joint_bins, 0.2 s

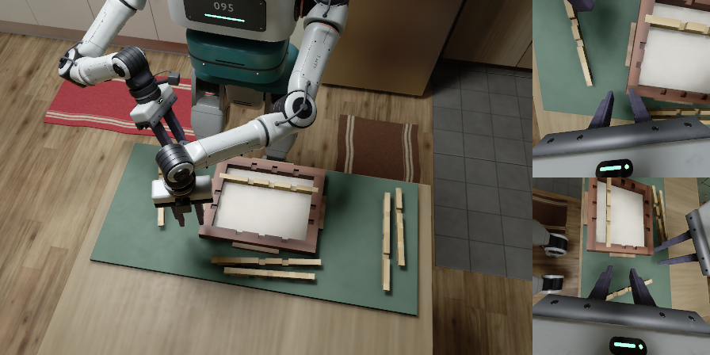R joints 44 33 -41 128 -120 96 -19, 412 -60 140, 27 42 -87, 96 -9 25, 40. L joints 73 -2 -62 52 -121 101 -114, 566 10 87, 0 -1 -100, -33 94 0, 36. Torso joints 335. Base. Camera 1028 302 1132, -51 -11 -85, -22 97 0

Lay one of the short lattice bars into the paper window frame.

122 154 141 141 131 125 122 79 127 116 124 133 128 129 144 71 128 128 128 128
